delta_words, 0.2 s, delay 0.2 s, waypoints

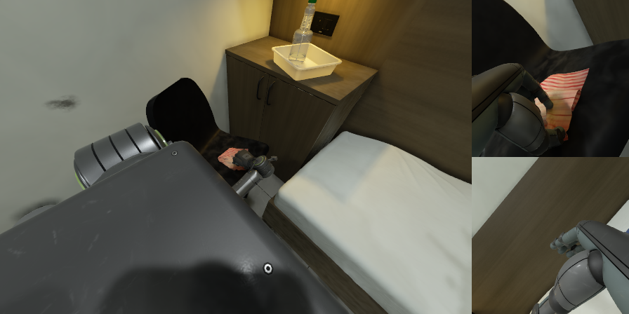R 804 442 -61, 0 1 100, 99 -13 1, 114, tips 18 -13 147, 25 124 148, 5 125 149, -15 125 145, -33 123 122. L 38 740 521, -13 97 20, 56 24 -79, 21, tips 20 -30 147, 18 -86 150, 8 -52 88, -12 -48 78, -25 -47 70. Camera 1202, 0 79 61, 100 0 0

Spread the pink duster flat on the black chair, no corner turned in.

R up 1 away 1 tipaway 0 L left 11 down 6 near 20 cw 2 tipleft 1 open 12t494512501i500500500m500500499r500500500l500500499
